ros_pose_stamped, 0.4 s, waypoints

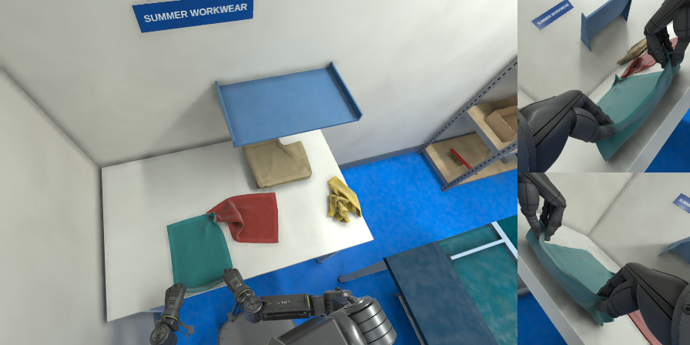R 363 42 50, 39 12 -91, 91 13 40, 0, tips 11 31 105, 17 41 105, 3 42 105, -11 38 103, -24 40 92. L 392 208 53, 35 -22 -91, -82 40 -41, 0, tips 13 -31 106, 19 -41 105, 4 -41 107, -10 -38 102, -23 -40 92. Base. Camera 213 36 1214, 40 -25 -88, -43 -90 6
right_pose: {position: {x: 0.3632, y: 0.0421, z: 0.0498}, orientation: {x: 0.634, y: 0.745, z: 0.176, w: 0.110}}
right_gripper: {position: 0.0000}
right_thumb: {thumb_x: 0.0113, thumb_y: 0.0308, thumb_z: 0.1048}
right_index: {index_x: 0.0170, index_y: 0.0415, index_z: 0.1053}
right_middle: {middle_x: 0.0031, middle_y: 0.0423, middle_z: 0.1052}
right_ring: {ring_x: -0.0110, ring_y: 0.0383, ring_z: 0.1026}
right_little: {little_x: -0.0236, little_y: 0.0400, little_z: 0.0921}
left_pose: {position: {x: 0.3917, y: 0.2076, z: 0.0527}, orientation: {x: -0.514, y: 0.831, z: -0.189, w: 0.095}}
left_gripper: {position: 0.0000}
left_thumb: {thumb_x: 0.0129, thumb_y: -0.0314, thumb_z: 0.1056}
left_index: {index_x: 0.0194, index_y: -0.0412, index_z: 0.1053}
left_middle: {middle_x: 0.0036, middle_y: -0.0408, middle_z: 0.1067}
left_ring: {ring_x: -0.0103, ring_y: -0.0382, ring_z: 0.1017}
left_little: {little_x: -0.0233, little_y: -0.0402, little_z: 0.0920}
base: {forward: 0.0000, left: 0.0000, turn_left: 0.000}

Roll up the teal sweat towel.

right_pose: {position: {x: 0.3862, y: 0.0391, z: 0.0561}, orientation: {x: 0.658, y: 0.745, z: 0.105, w: 0.026}}
right_thumb: {thumb_x: 0.0146, thumb_y: 0.0480, thumb_z: 0.0985}
right_index: {index_x: 0.0166, index_y: 0.0305, index_z: 0.1005}
right_middle: {middle_x: 0.0038, middle_y: 0.0373, middle_z: 0.1033}
right_little: {little_x: -0.0233, little_y: 0.0408, little_z: 0.0920}
left_pose: {position: {x: 0.4126, y: 0.2081, z: 0.0572}, orientation: {x: -0.543, y: 0.833, z: -0.096, w: 0.032}}
left_thumb: {thumb_x: 0.0143, thumb_y: -0.0507, thumb_z: 0.0984}
left_index: {index_x: 0.0171, index_y: -0.0328, index_z: 0.1019}
left_middle: {middle_x: 0.0041, middle_y: -0.0340, middle_z: 0.1032}
left_ring: {ring_x: -0.0103, ring_y: -0.0380, ring_z: 0.1016}
left_little: {little_x: -0.0232, little_y: -0.0401, little_z: 0.0920}
base: {forward: -0.0001, left: 0.0000, turn_left: 0.000}
